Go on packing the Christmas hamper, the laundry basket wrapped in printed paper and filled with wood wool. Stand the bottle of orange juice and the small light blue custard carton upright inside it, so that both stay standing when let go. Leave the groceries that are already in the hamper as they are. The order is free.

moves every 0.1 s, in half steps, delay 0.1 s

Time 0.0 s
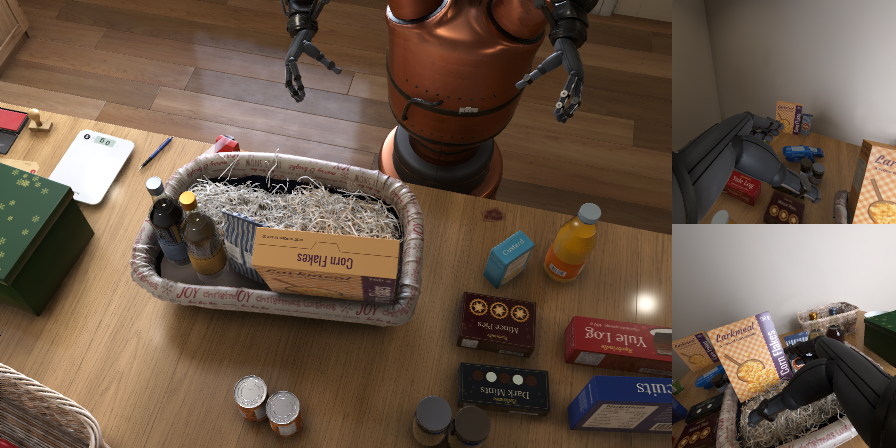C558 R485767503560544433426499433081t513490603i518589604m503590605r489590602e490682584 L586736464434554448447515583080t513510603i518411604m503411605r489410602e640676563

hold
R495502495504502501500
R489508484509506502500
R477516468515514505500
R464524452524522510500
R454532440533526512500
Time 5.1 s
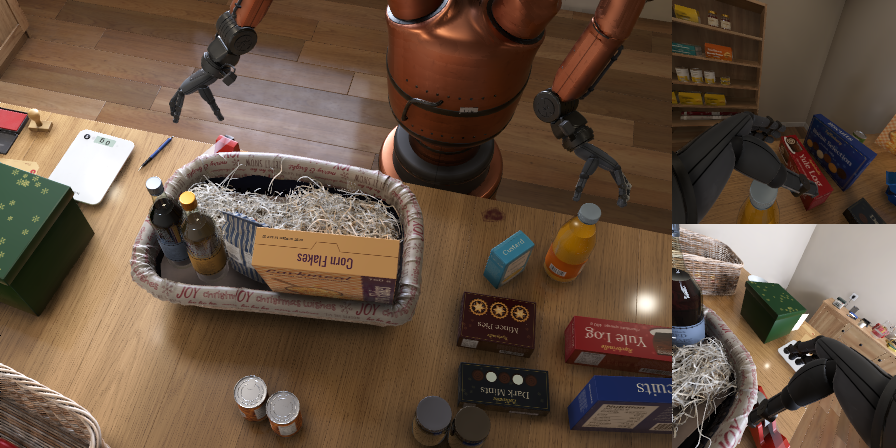C558 R412796511502593463400501497081t513490603i518589604m503590605r489590602e481698557 L628798450488550414401500514078t513506604i518416605m503415605r489415602e628706507

R419478577494492501500 L505524503
R428482571496494501500
R433484566496494499500
R435484564496494499500
R437482561496496501500
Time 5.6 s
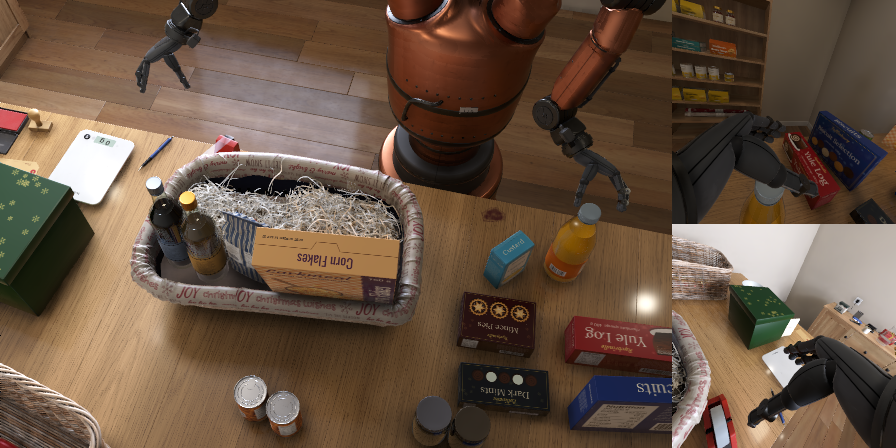C558 R393791530504591460400500490081t513490603i518589604m503590605r489590602e467702584 L629801450489550414401500513078t513506604i518416605m503415605r489415602e628709505

R452486548496498501500
R471492530496498501500
R488496512
hold
hold
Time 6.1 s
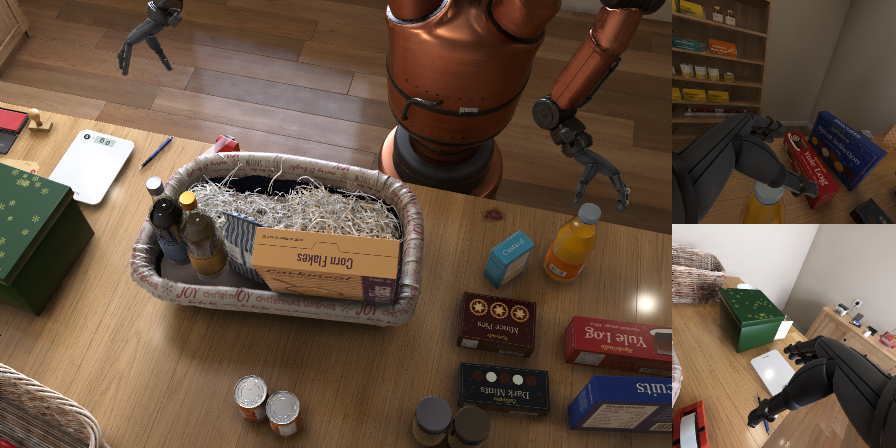C558 R385789537505591458401500489081t513490603i518589604m503590605r489590602e463706594 L629801450489550414401500513078t513506604i518416605m503415605r489415602e628709505

L500520500t500498500i500502500m500502500r500502500
L500540500t500494500i500505500m500505500r500505500
R500500500 L500556500i500505500m500505500r500505500
L500562500t500495500i500505500m500505500r500505500
L500564502t500495500i500505500m500505500r500505500
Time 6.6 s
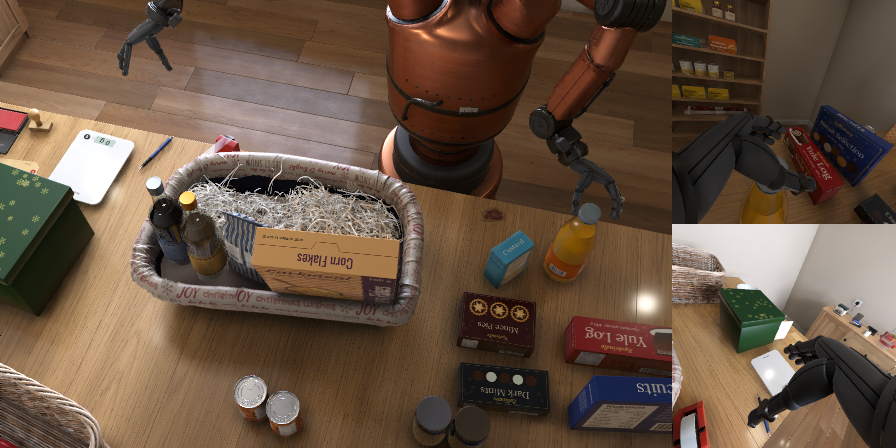C558 R385789537505591458401500489081t513490603i518589604m503590605r489590602e463706594 L629812450489550414401500513066t513500604i518421605m503421605r490420602e627719500

L500560502i500501500m500501500r500505500
L500548500t500487500i500507500m500503500r500503500
L500536500t500495500i500503500m500502500
L500518502t500487500i500508500m500505500
Lt500505500i500498500m500501500
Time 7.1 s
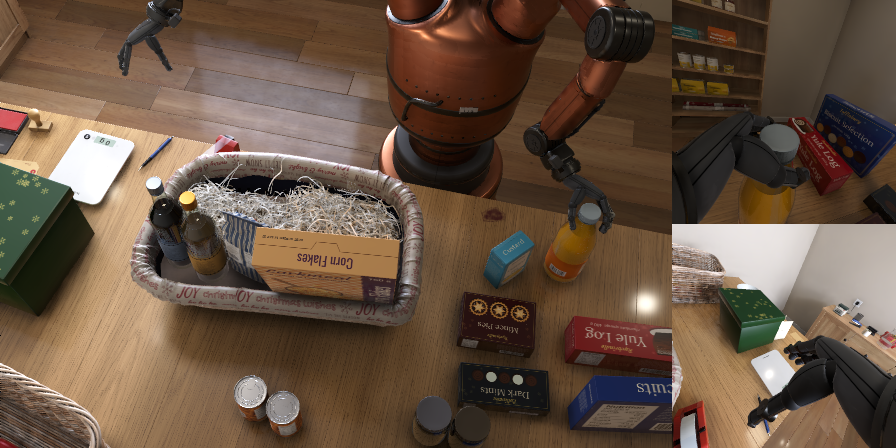C558 R385789537505591458401500489081t513490603i518589604m503590605r489590602e463706594 L629823450489550414401500513049t513489605i518428605m504426605r490425602e625730495

Lt500507500
L500500500
Lt500497500i500504500m500505500r500505500
Lt500496500
Lm500505500r500505500
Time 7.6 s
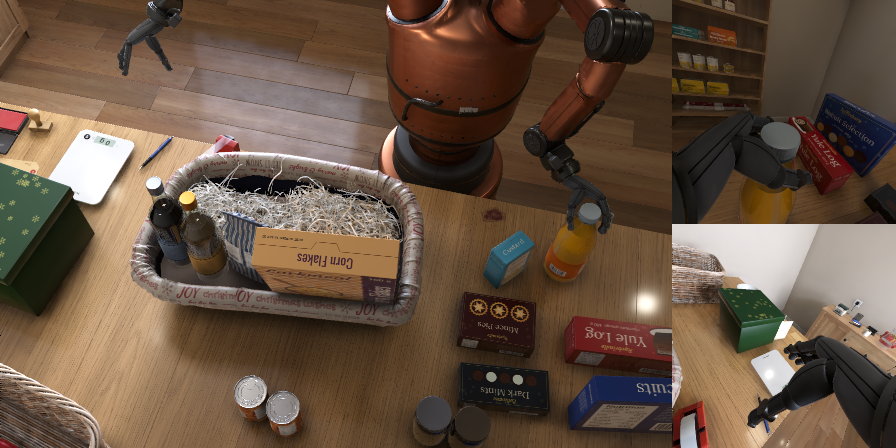C558 R385789537504591458401500489081t513490603i518589604m503590605r489590602e463706594 L629823450489550414401500513049t513492605i518430605m504429605r490428602e625730495

Lt500497500i500505500m500505500r500505500
Lt500496500i500505500m500505500r499500500
Li500505500m500505500r500499500
Lt500496500i500505500m500505500
Lt500496500i500505500m500502500
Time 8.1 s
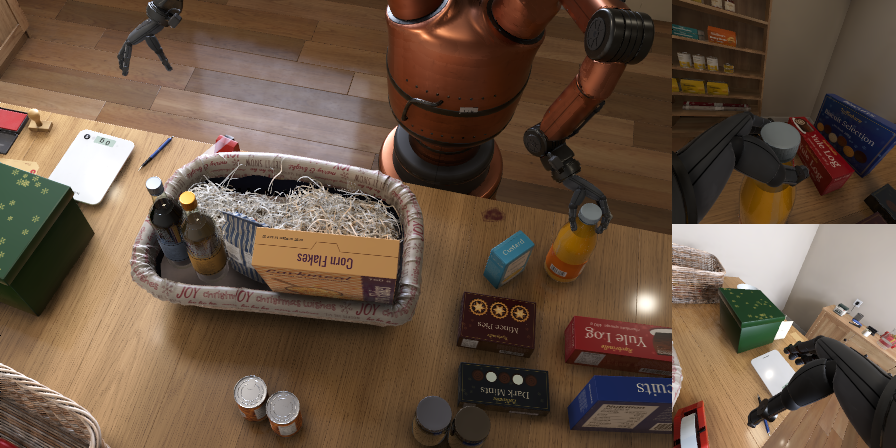C558 R385789537504591458401500489081t513490603i518589604m503590605r489590602e463706594 L629823450489550414401500513038t513487605i517436606m504435606r490428602e625730495

Lt500496500i500506500m500500499
Lt500496500i500506500
Lt499496500i500506500
Lt499495500i500506500m499500500
Lt500495500i500506500
